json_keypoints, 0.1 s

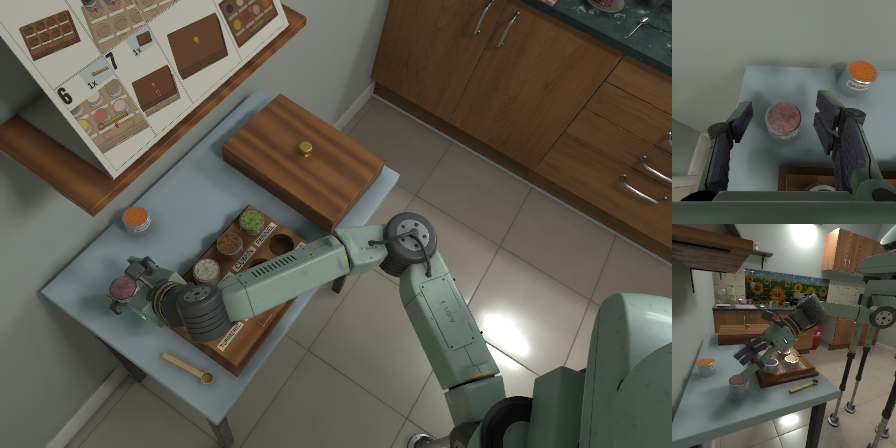R 914 -72 850, 78 -16 -60, -20 -98 1, 70. Base. Camera 535 190 1775, 5 -50 -86, -94 -32 13
{"arm": {"points": [819.6, -52.2, 921.8, 922.7, -27.8, 849.7, 904.7, -116.0, 850.4]}, "base": [0.0, 0.0, 0.000]}

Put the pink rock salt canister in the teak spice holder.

{"arm": {"points": [819.0, -52.0, 920.5, 922.3, -27.5, 848.7, 904.4, -115.8, 849.3]}, "base": [0.2, -0.1, 0.000]}
